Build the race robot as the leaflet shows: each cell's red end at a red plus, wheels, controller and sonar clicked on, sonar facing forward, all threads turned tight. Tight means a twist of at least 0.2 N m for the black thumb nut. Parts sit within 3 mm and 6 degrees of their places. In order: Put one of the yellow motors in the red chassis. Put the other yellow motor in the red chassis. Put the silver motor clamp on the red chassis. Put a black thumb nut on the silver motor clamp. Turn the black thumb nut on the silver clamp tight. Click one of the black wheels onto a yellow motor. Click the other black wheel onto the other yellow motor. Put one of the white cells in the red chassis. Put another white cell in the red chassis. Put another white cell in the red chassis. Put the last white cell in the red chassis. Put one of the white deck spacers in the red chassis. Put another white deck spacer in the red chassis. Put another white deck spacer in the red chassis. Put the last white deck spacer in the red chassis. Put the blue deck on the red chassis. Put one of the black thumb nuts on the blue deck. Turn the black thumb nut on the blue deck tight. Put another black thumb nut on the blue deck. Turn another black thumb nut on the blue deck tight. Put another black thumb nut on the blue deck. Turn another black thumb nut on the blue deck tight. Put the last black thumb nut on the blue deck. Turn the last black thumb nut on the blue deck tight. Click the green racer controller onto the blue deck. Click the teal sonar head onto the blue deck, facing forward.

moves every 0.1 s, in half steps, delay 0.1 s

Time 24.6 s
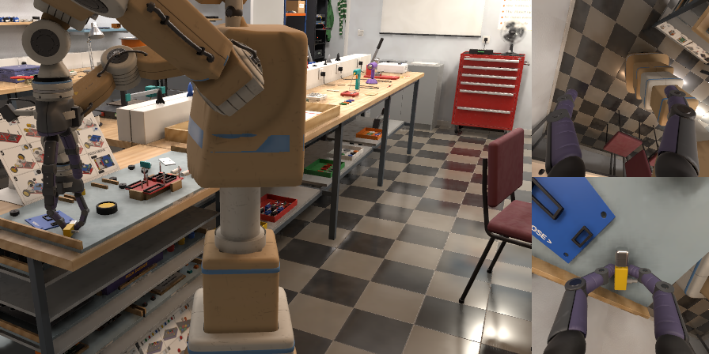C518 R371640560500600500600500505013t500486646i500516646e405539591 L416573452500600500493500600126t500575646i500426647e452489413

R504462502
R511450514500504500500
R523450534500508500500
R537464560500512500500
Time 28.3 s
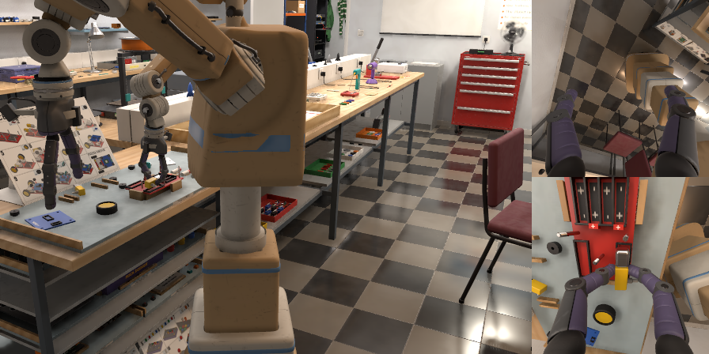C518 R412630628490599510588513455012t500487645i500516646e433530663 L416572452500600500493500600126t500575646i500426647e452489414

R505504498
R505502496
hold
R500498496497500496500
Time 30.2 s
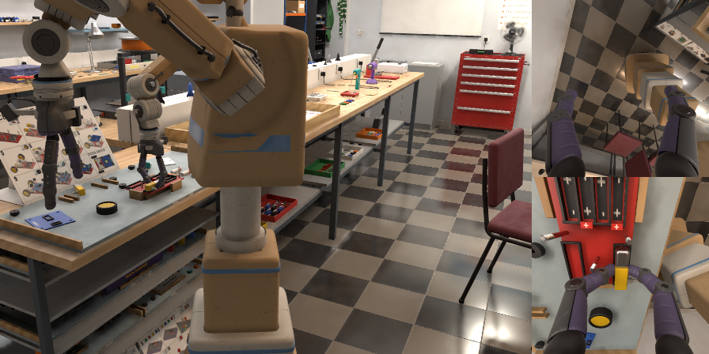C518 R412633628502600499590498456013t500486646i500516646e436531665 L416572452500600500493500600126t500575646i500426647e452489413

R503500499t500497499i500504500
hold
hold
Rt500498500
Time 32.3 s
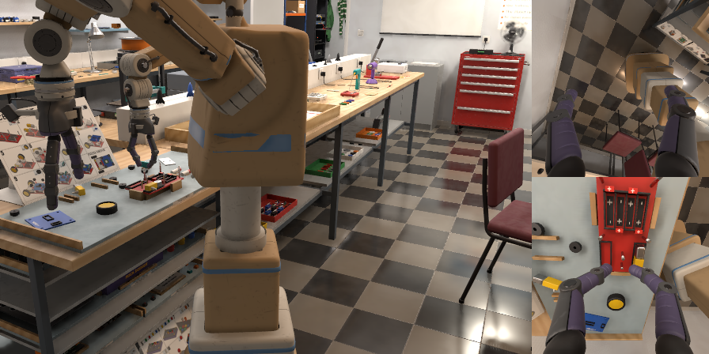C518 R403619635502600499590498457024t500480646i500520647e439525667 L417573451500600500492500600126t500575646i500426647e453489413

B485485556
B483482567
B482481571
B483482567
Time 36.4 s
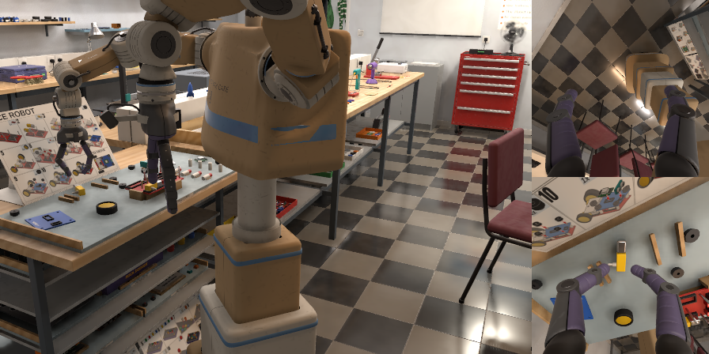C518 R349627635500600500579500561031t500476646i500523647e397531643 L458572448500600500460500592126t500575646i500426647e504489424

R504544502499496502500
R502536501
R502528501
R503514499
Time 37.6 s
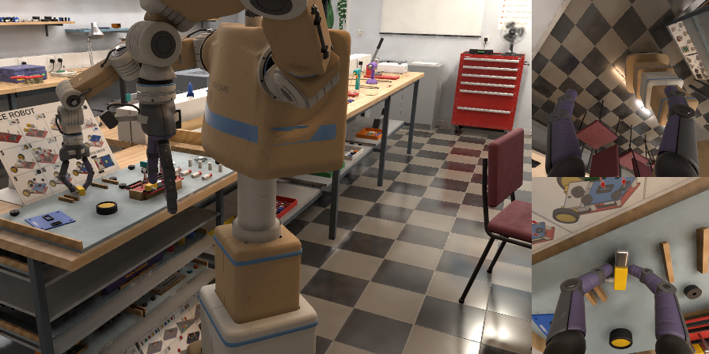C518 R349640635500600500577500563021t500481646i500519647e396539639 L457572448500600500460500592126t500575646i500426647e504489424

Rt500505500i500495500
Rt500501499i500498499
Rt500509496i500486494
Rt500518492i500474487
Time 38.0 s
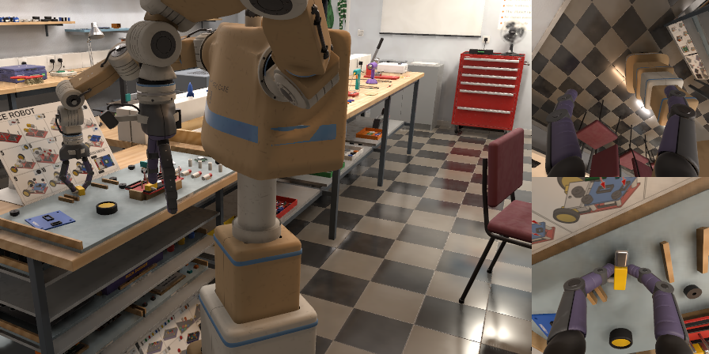C518 R349640635500600500577500563016t500484646i500517647e396539639 L457572448500600500460500592126t500575646i500426647e504489424

Rt500523488i500467481
R504492500t500522489i500468482
R504476500t500522489i500467482
R504454497
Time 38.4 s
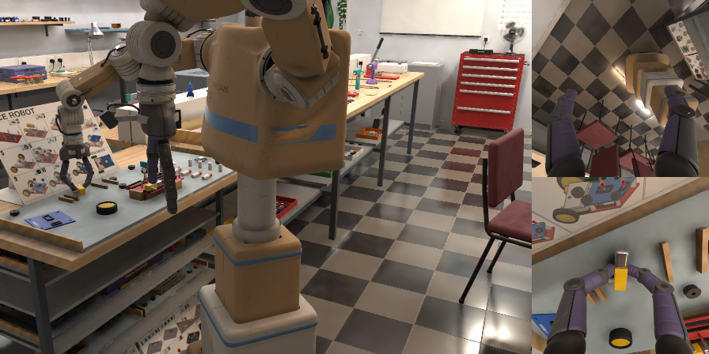C518 R349639636500600500577500563013t500486645i500515646e396539639 L457572448500600500460500592126t500575646i500426647e504489424

R506440488
R510434476
R516434456
R519436442
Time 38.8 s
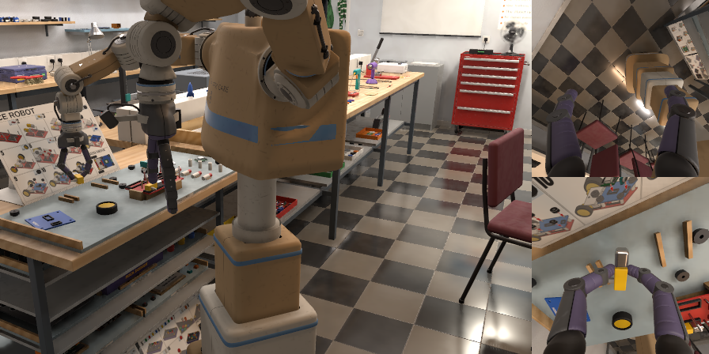C518 R350628632499600500577501563013t500486645i500515646e398532643 L457572448500600500460501592126t500575646i500426647e504489424

R518448444501498498500
R515460458
R508480480
R505490494
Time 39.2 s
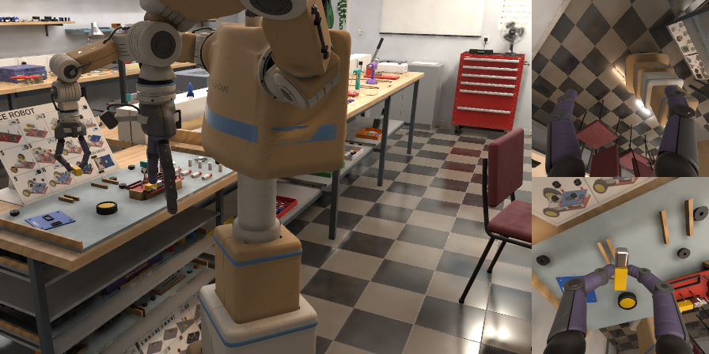C518 R353619623500600500577500564013t500486645i500515646e398526644 L457572448500600500460500592126t500575646i500426647e504489424

hold
R503496499
B499499500
B495496498
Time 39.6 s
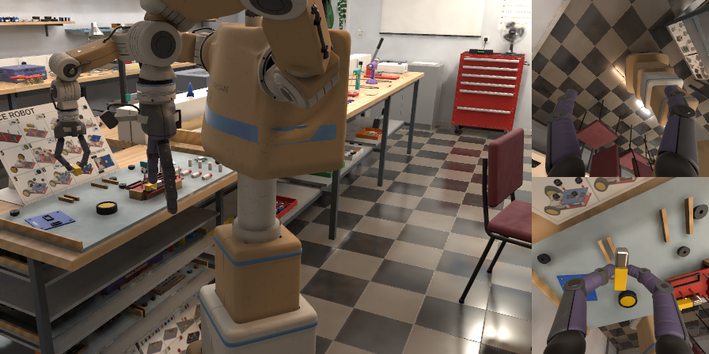C518 R353618622500600500577500564013t500486645i500515646e398526644 L457572448500600500460501592126t500575646i500426647e504489424

B488489493
B479480486
B471473481
B465467477
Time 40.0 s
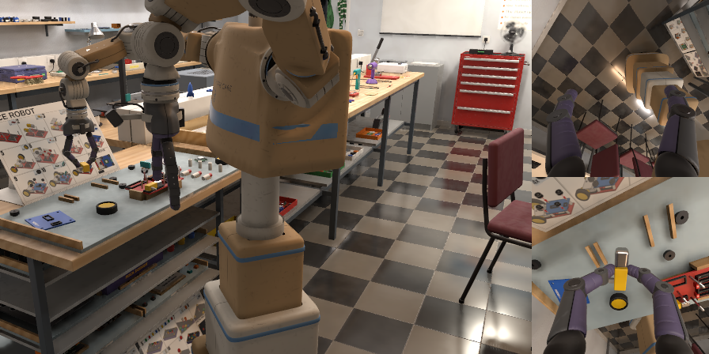C518 R358618633500600500579500562013t500486645i500515646e402526652 L458573456500600500462500593126t500575646i500426647e505489429

B460463474
B457461473
R503498499 B458462474
B461464475
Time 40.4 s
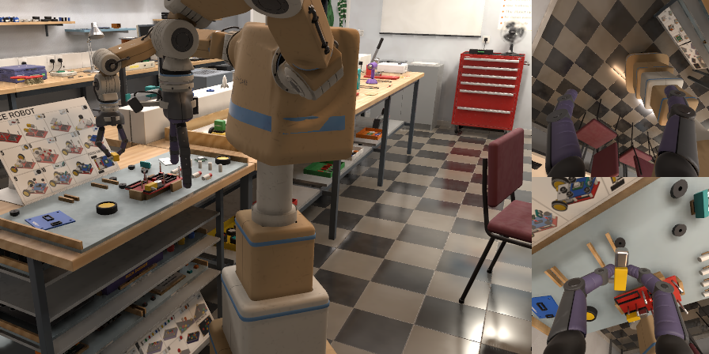C518 R374618664500600500583500556013t500486645i500515646e419526677 L461572480500600499469501595126t500575646i500426647e505489448

B465468477
B472475482
B481482488
B490490493
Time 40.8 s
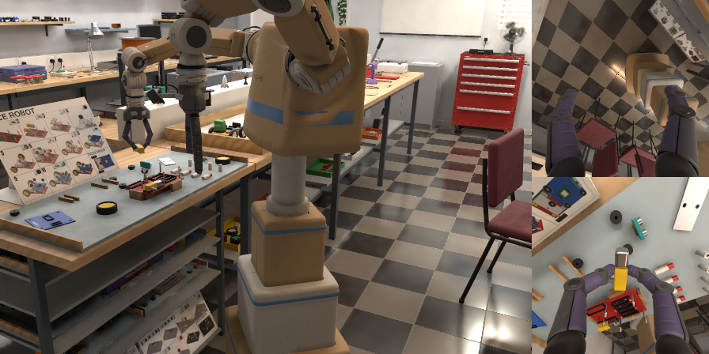C518 R389619687500600500586500551013t500486645i500515646e434526699 L464572499500600499475501597126t500575646i500426647e506489466

hold
hold
hold
hold
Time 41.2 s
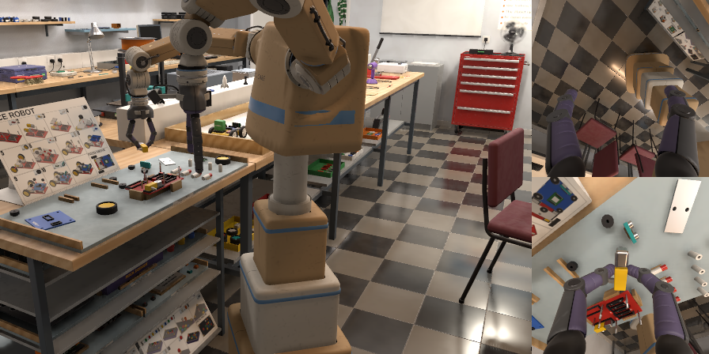C518 R390619689500600500586500550013t500486645i500515646e437526703 L464573500500600500476500597126t500575646i500426647e507490469

R506474492500504500500
R507452479500508500500
R506430458500514500500
R510422442500522500500e492456480 L502500496
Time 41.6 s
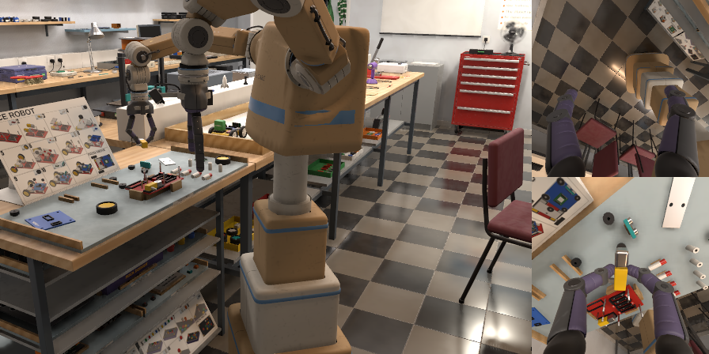C518 R391613687500600500588500547013t500486645i500515646e438524703 L464572501500600499476501597126t500575646i500426647e507489469

R510430420500540500500e486448466
R513454405500556500500e479456453
R516476396501564498500e474474446
R516490391499564497500e469490439
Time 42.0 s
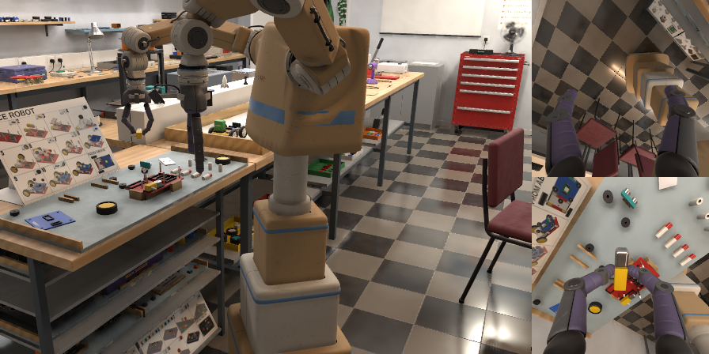C518 R392601670499600500598501518013t500486645i500515646e436515699 L464573500500600500476501597126t500575646i500426647e507490469

R515504388498568499500e469498434
R515516393498568499500e471502431
R515540411498552499500e472522436
R512564429500536500500e474546446
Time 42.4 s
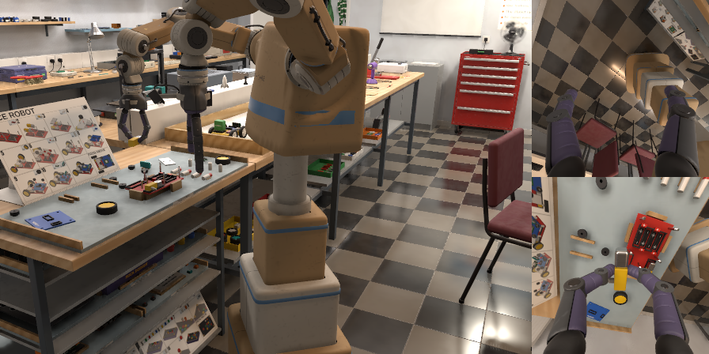C518 R395603648500600500596500473013t500486645i500515646e430513686 L464573500500600500476500597126t500575646i500426647e507489469

R508584450500524500500e477558452
R505588464497516501500e484564465
R505574478497510501500e491558475
R505550487499508502500
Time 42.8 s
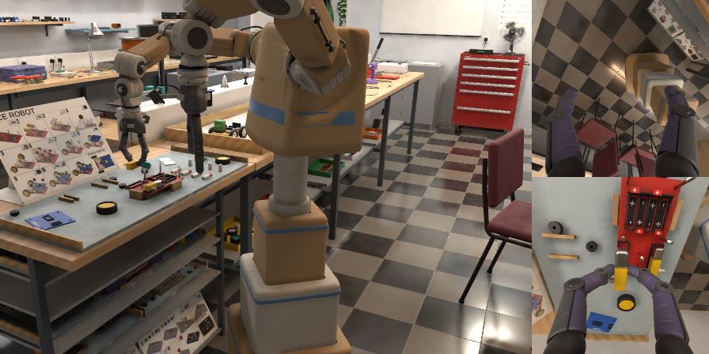C518 R396621638501600500591499458013t500486645i500515646e426524676 L464573500500600500476500597126t500575646i500426647e507490469

R504526493
R504510497
hold
hold
hold
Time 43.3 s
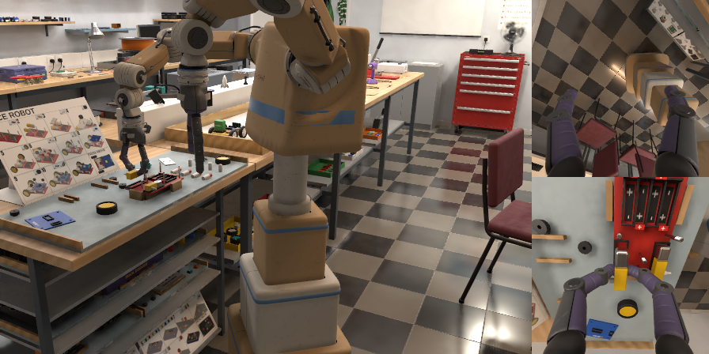C518 R396626636500600500590500455013t500486645i500515646e425529674 L464573500500600500476500597126t500575646i500426647e507489469

hold
R503496504
R503496506
R503498506
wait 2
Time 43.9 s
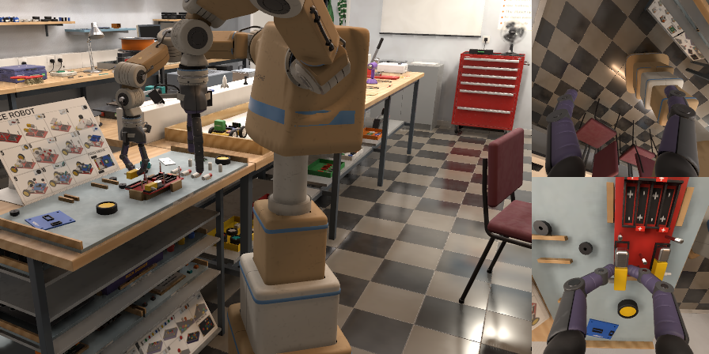C518 R396626637500600500590500455013t500486645i500515646e425529674 L464573500500600500476500597126t500575646i500426647e507489469

hold
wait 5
R499508502498500486500
R499520502495500470500
R498524499495500470500
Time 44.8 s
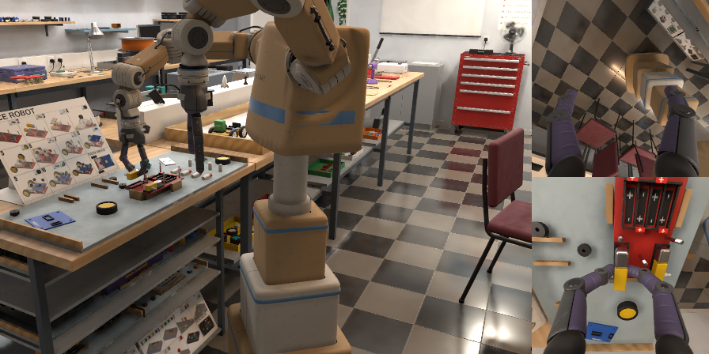C518 R396627637507600499589494455013t500486645i500515646e425530673 L465573500500600500476500597126t500575646i500426647e507489469

R499516497495498479500
R501510498
R502506501499500497500
R501504503
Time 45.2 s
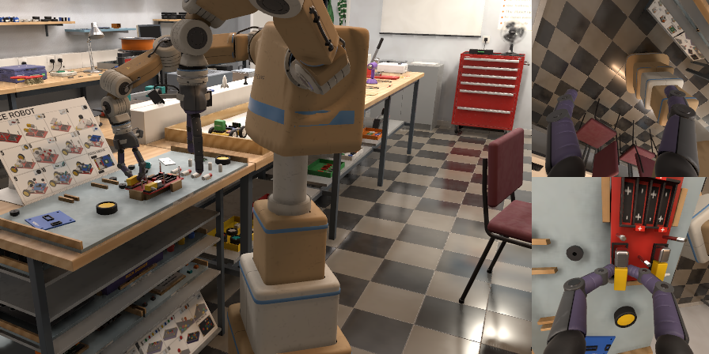C518 R396631637520598497588481457013t500486645i500515646e424535663 L464573500500600500476500597126t500575646i500426647e507489469

R498500499
R499498497501500503500
R500498500501500507500
R504500500502500514500
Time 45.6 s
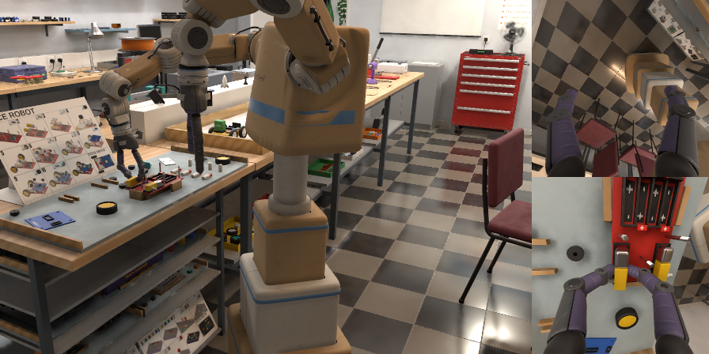C518 R395632637519598497588482456013t500486645i500515646e425536661 L464573500500600500476500597126t500575646i500426647e507489469

R507500499503500524500
R509502500503502524500
R507502499501502521500
R507502499
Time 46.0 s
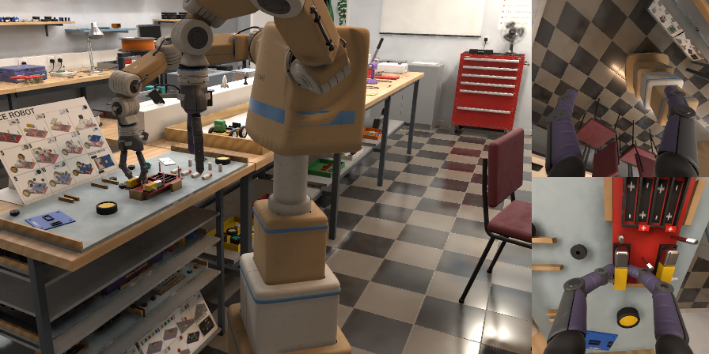C518 R396633637505600499589495455013t500486645i500515646e425535670 L464573500500600500476500597126t500575646i500426647e507489469

R504502500500500504500
hold
hold
hold
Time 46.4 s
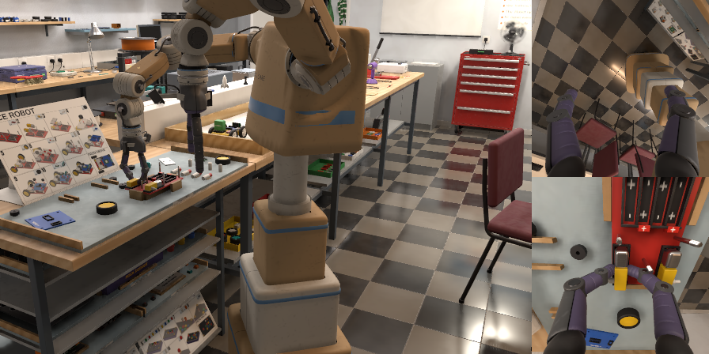C518 R396633636501600499589498455013t500486645i500515646e425535672 L464573500500600500476500597126t500575646i500426647e507489469

Rt500511496i500482493
Rt500501500i500499500
Rt500498500i500502500
R504498500t500497500i500503500
hold
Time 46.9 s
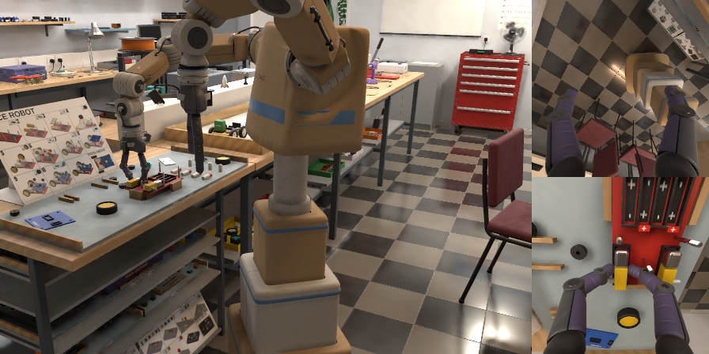C518 R396633636501600499589498455017t500484646i500517647e425535672 L464573500500600500476500597126t500575646i500426647e507489469

hold
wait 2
R502490501
R502476501
R502456501t500499500
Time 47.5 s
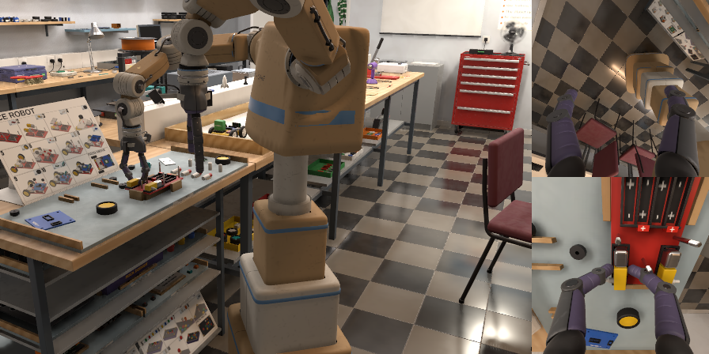C518 R396633636501600499589498455020t500482646i500518646e425535672 L464573500500600500476500597126t500575646i500426647e507489469

R504442502t500498500i500501500
R504438502
R504446502
R502462501t500499500i500501500
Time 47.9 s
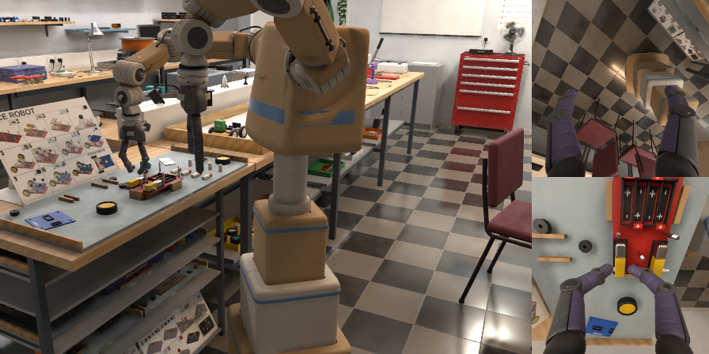C518 R396623636501600499589499455022t500481646i500519646e426529675 L464573500500600500476500597126t500575646i500426647e507489469

R502482501
hold
hold
hold
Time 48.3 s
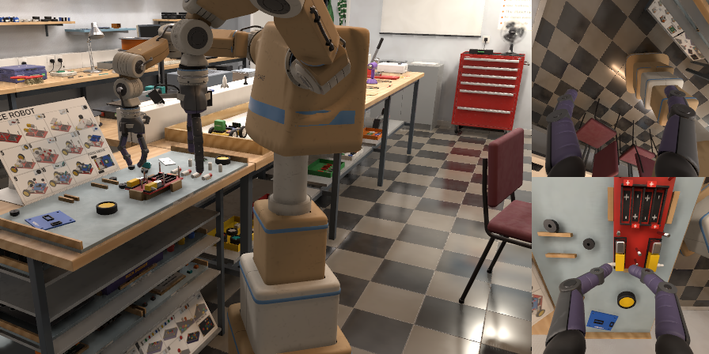C518 R396618636501600499589498455024t500480646i500520646e426526676 L464573500500600500476500597126t500575646i500426647e507489469

Rt500492503i500508503
Rt500475506i500525505
Rt500458503i500543503
Rt500459498i500545497
Rt500468494i500533495
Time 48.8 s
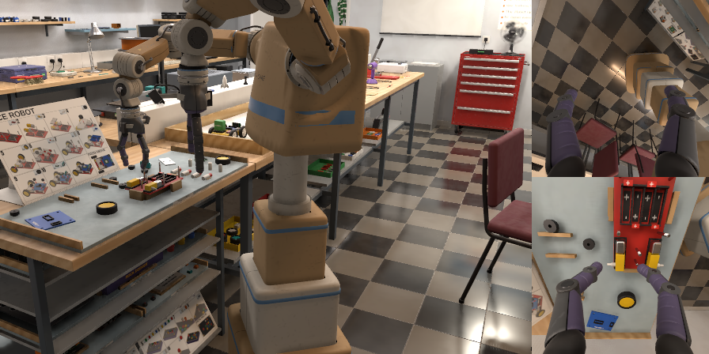C518 R396618636501600499589498455069t500456652i500541652e426526675 L464573500500600500476500597126t500575646i500426647e507489469

hold
hold
Ri500502499
Rt500501500
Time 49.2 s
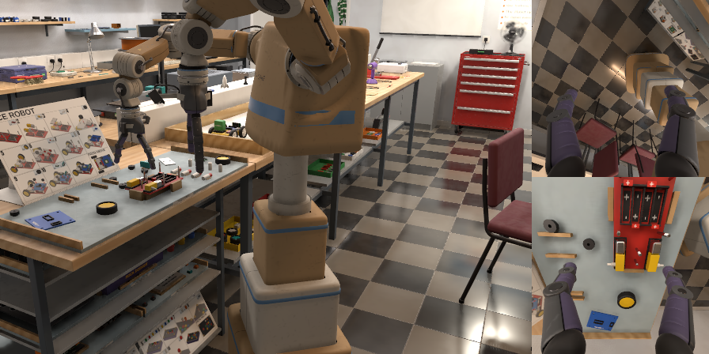C518 R396618636501600499589498455126t500425646i500574647e426526675 L464573500500600500476500597126t500575646i500426647e507489469

R503496504t500506501i500494500
R503498515500510500500t500514501i500488500
R505502530500520500500i500488500
R506506548500534500500t500510499i500490499
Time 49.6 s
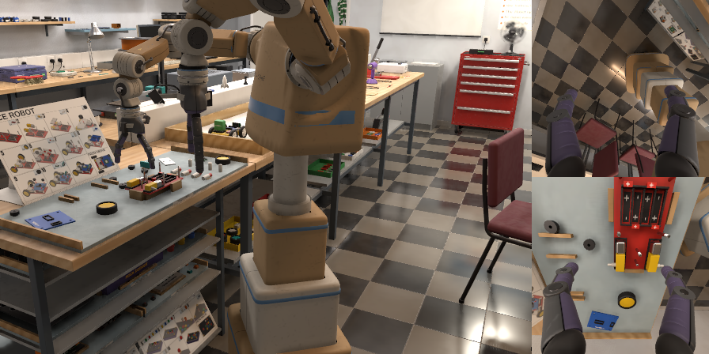C518 R396618637501600499588498453120t500431647i500568647e426526676 L464573500500600500476500597126t500575646i500426647e507489469

R507506560500542500500t500506499i500489499
R508508572501548498500t500505500i500489500
R510510573501550498500t500505500i500488500
R511510575502554501500t500506500i500487497
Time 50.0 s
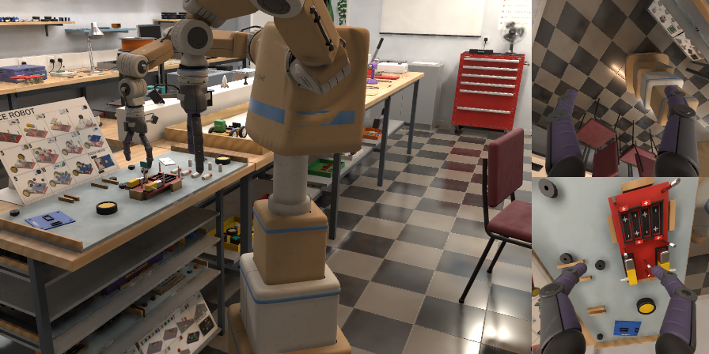C518 R397620649501600499572498431095t500442646i500554646e429528686 L464573500500600500476500597126t500575646i500426647e507489469

R511508575502554501500t500507500i500488493e522506549
R510508577502552501500t500508500i500487487e524502546
R508508576500552500500t500508499
R507508573500552500500t500508496
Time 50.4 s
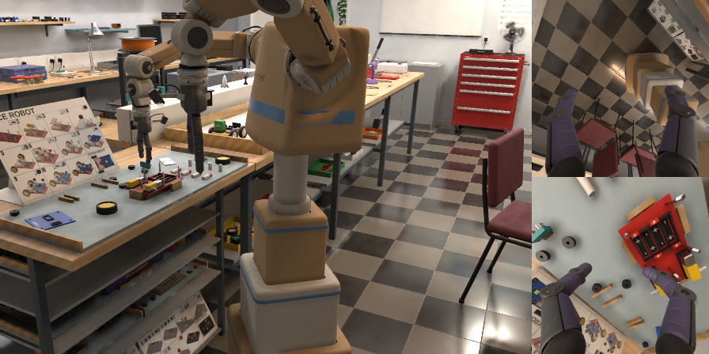C518 R398623664501600499542499409071t500450646i500538640e434529697 L464573500500600500476500597126t500575646i500426647e507489469

R508510576501554498500t500508492i500498495
R509510574503552499500t500509489
R509508574502552501500t500505493
R510508573502552501500t500503495
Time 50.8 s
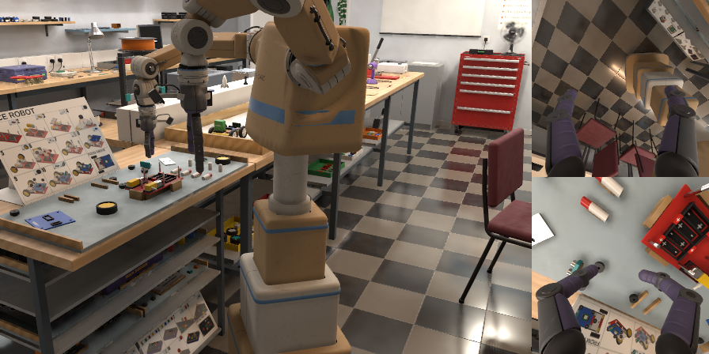C518 R399625680501600499505499400054t500461639i500532631e439531706 L464573500500600500476500597126t500575646i500426647e507489469

R509508574502552501500t500502497
R509508574502554501500t500503496
R510508573502552501500t500503499i500497499
R509508574502552501500t500505501i500490497
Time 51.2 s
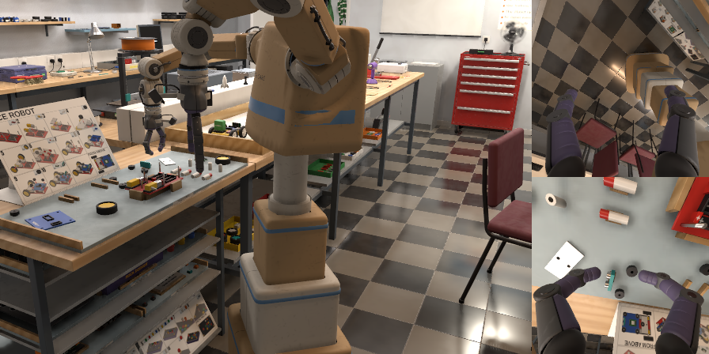C518 R401627695501600499468500405050t500466633i500532631e445533712 L464572500500600500476500597126t500575646i500426647e507489469

R508508572500552500500t500501499i500500501
R510508573500552500500t500500497i500503501
R508508572502552501500
R508506567502548501500
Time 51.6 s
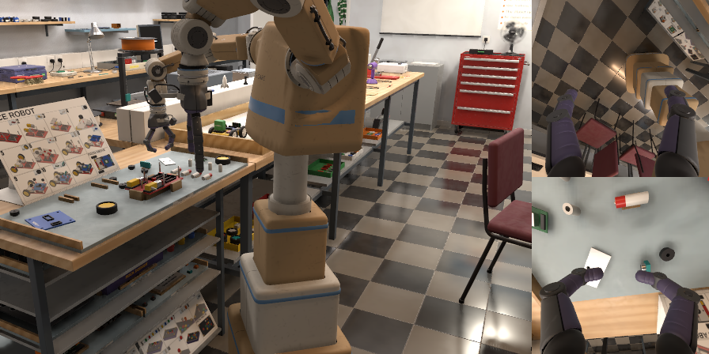C518 R402630710501600499436500423045t500468631i500529630e449535716 L464572501500600500476500597126t500575646i500426647e507489469

R508506558502542501500i500501500
R507504544501534503500
R505502530502522501500
R503498515502512501500
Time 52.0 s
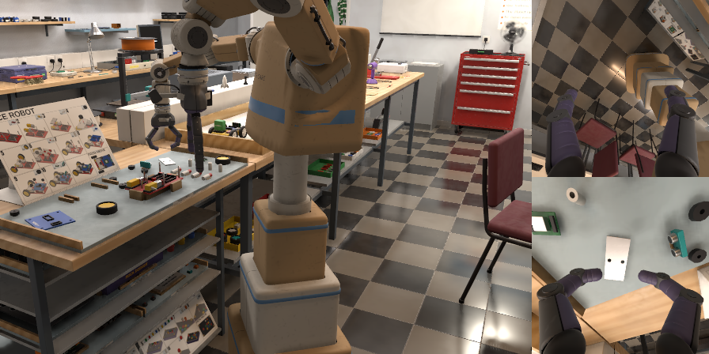C518 R403632723500600499416500446048t500468630i500532630e451537717 L464572501500600500476500597126t500575646i500426647e507489469

hold
R503496499
hold
hold
hold
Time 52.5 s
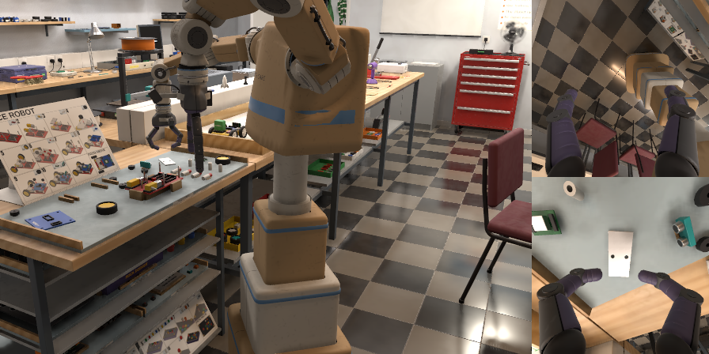C518 R403632725500600500413500451048t500468630i500532630e451537717 L464572501500600499476501597126t500575646i500426647e507489469

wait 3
R505518496
R508538493
R508544493
R505536496
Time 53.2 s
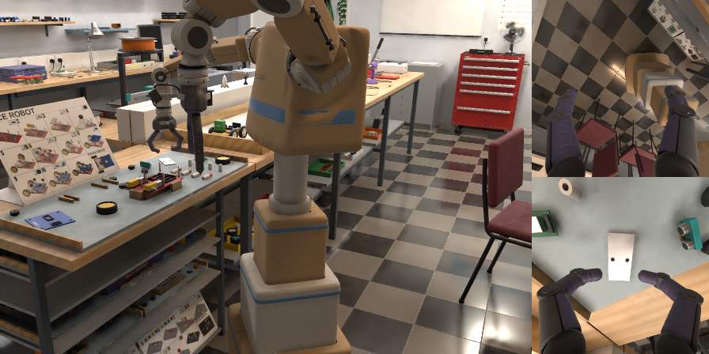C518 R404636724500600500413500451048t500468630i500532630e450539716 L464572501500600500476500597126t500575646i500426647e507489469

R504526497499502502500
R504520497
R504516497
R504514497e489506490
